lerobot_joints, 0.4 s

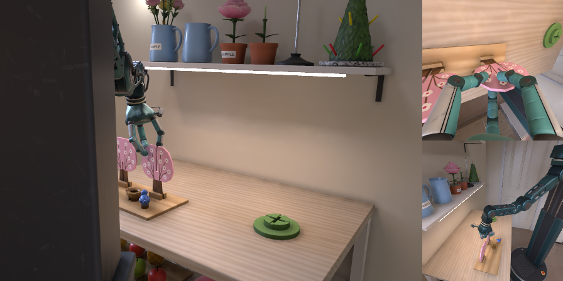R joints 0 49 47 -3 -76 157, 616 -46 1002, -30 -30 -91, -88 -28 39, 20, tips 0 -18 152, 16 9 152, -16 10 152. Torso joints 811. Base. Camera -442 -185 1273, 97 -5 -22, -4 -100 2
{"j1.pos": -0.3, "j2.pos": 48.9, "j3.pos": 46.8, "j4.pos": -2.9, "j5.pos": -76.2, "j6.pos": 157.2, "grip.pos": 14, "thumb_x.pos": 0.0, "thumb_y.pos": -17.9, "thumb_z.pos": 152.3, "index_x.pos": 15.9, "index_y.pos": 9.2, "index_z.pos": 152.1, "middle_x.pos": -16.5, "middle_y.pos": 9.5, "middle_z.pos": 152.0, "t1.pos": 811.1, "forward.pos": 0.0, "left.pos": 0.0, "turn_left.pos": 0.0}

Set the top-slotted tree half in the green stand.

{"j1.pos": -0.3, "j2.pos": 48.9, "j3.pos": 46.7, "j4.pos": -2.9, "j5.pos": -76.2, "j6.pos": 157.2, "grip.pos": 5, "thumb_x.pos": 0.0, "thumb_y.pos": -10.0, "thumb_z.pos": 152.3, "index_x.pos": 9.8, "index_y.pos": 5.9, "index_z.pos": 152.2, "middle_x.pos": -11.4, "middle_y.pos": 6.6, "middle_z.pos": 152.0, "t1.pos": 811.1, "forward.pos": 0.0, "left.pos": 0.0, "turn_left.pos": 0.0}
